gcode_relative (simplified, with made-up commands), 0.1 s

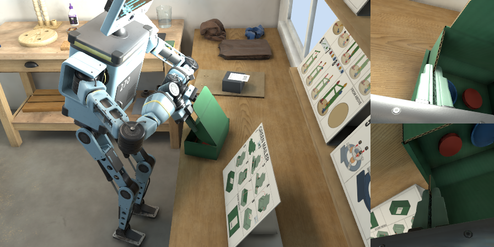R 463 -105 950, 56 0 -83, 8 100 5, 2. L 453 99 945, 88 4 -47, 8 -100 6, 2. Base. Camera 916 -1368 1938, -30 76 -58, 94 34 -4

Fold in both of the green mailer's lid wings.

T1 G91 G1 X-2.5 Y-0.2 Z-3.9 A-0.3 B-2.0 C0.4 S0.0
T2 G91 G1 X-2.2 Y0.2 Z-4.4 A0.3 B-2.2 C-0.4 S0.4
